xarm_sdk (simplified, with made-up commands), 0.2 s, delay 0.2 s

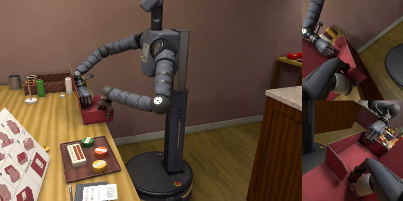R 469 -121 798, -14 -3 -99, -32 95 2, 2, tips 15 35 124, 21 54 126, 5 50 123, -12 46 119, -27 50 109. L 382 127 818, 1 -4 -100, -6 100 -4, 3, tips 16 -42 122, 20 -60 123, 4 -61 123, -12 -61 121, -27 -63 109. Base. Camera 554 1522 1480, -28 -88 -37, -96 29 2
right.set_servo_cartesian([468.6, -121.0, 798.0, 178.9, -7.9, -161.4])
right.set_gripper_position(16)
right.move_thumb(15.2, 35.0, 124.3)
right.move_index(21.1, 54.1, 126.2)
right.move_middle(4.7, 49.7, 122.7)
right.move_ring(-12.0, 46.0, 119.4)
right.move_little(-27.3, 50.2, 108.8)
left.set_servo_cartesian([381.8, 127.3, 818.3, -177.7, 0.3, -176.3])
left.set_gripper_position(29)
left.move_thumb(15.7, -41.8, 122.1)
left.move_index(19.7, -59.6, 123.5)
left.move_middle(4.3, -60.5, 123.5)
left.move_ring(-12.2, -61.2, 120.5)
left.move_little(-27.2, -62.6, 108.8)
base.move(0.0, 0.0, 0.0)

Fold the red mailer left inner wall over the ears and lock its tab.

right.set_servo_cartesian([468.2, -120.9, 795.9, 178.9, -8.1, -161.2])
right.set_gripper_position(217)
right.move_thumb(15.0, 24.3, 124.1)
right.move_index(21.0, 66.0, 125.2)
right.move_middle(4.7, 63.8, 124.2)
right.move_ring(-12.0, 63.9, 121.7)
right.move_little(-27.3, 66.4, 108.7)
left.set_servo_cartesian([382.6, 126.6, 814.4, -178.1, 0.0, -176.3])
left.set_gripper_position(2)
left.move_thumb(21.1, -77.3, 99.5)
left.move_index(19.6, -43.2, 116.9)
left.move_middle(4.7, -53.7, 120.5)
left.move_ring(-12.2, -59.1, 119.7)
left.move_little(-27.5, -62.4, 108.6)
